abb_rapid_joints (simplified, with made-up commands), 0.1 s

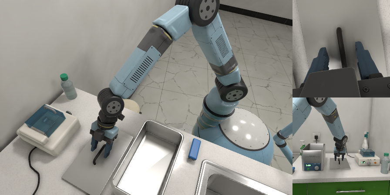R joints -24 33 32 102 3 26 -43, 598 584 956, 1 49 -87, 100 -3 0, 51. Camera 350 785 1632, 22 -61 -76, -91 -40 6
MoveAbsJ [-23.8,33.3,32.4,101.7,3.0,26.3,-42.7], v10, fine, tool0;
g_MoveTo 50.9;

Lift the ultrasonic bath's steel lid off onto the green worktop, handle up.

MoveAbsJ [-21.1,30.0,34.2,101.7,4.2,29.8,-43.4], v300, fine, tool0;
g_MoveTo 90.9;
